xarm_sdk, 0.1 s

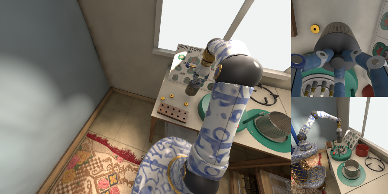R 588 9 978, 0 -1 -100, 86 -51 1, 15, tips 0 -19 146, 11 6 146, -13 7 146. Base. Camera -4 173 1520, 55 18 -81, 32 -95 0
arm.set_servo_cartesian([588.4, 9.4, 978.0, 179.6, 0.2, 59.6])
arm.set_gripper_position(89)
arm.move_thumb(0.0, -18.8, 145.8)
arm.move_index(11.0, 6.1, 145.8)
arm.move_middle(-13.0, 7.3, 145.9)
base.move(0.0, 0.0, 0.0)

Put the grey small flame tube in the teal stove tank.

arm.set_servo_cartesian([575.4, -31.8, 1004.6, 179.8, 0.4, 59.5])
arm.set_gripper_position(1)
arm.move_thumb(0.0, 0.6, 135.3)
arm.move_index(-12.2, -7.5, 128.7)
arm.move_middle(11.7, -6.4, 128.6)
